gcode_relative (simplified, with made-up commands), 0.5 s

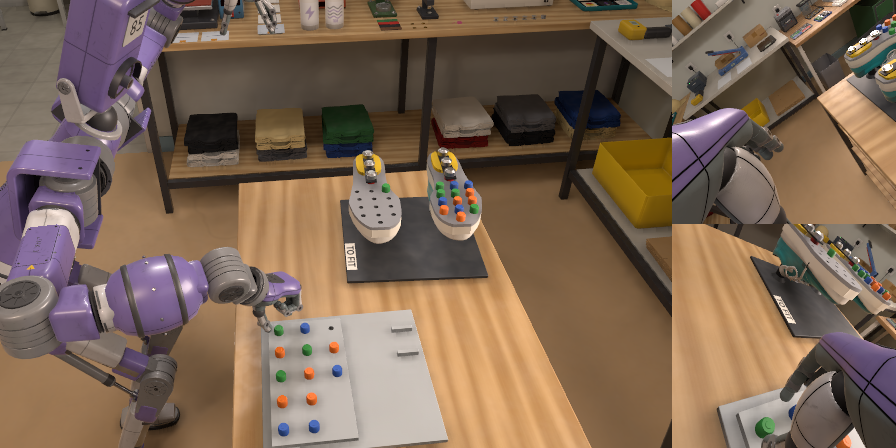R 458 -358 56, 3 3 -100, 74 67 4, 23, tips 15 21 124, 15 73 125, 6 43 74, -10 40 66. L 422 330 358, 0 0 -100, -100 0 0, 96, tips 15 12 123, 21 -106 124, 4 -106 125, -13 -107 122. Base. Camera 494 -1205 911, 7 79 -60, 100 -10 -1

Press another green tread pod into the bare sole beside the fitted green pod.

T1 G91 G1 X-0.7 Y0.0 Z-18.6 A0.0 B0.0 C0.0 S14.1
T1 M100 (thumb) 0.0 5.9 0.0
T1 M100 (index) -0.3 -6.8 -0.3
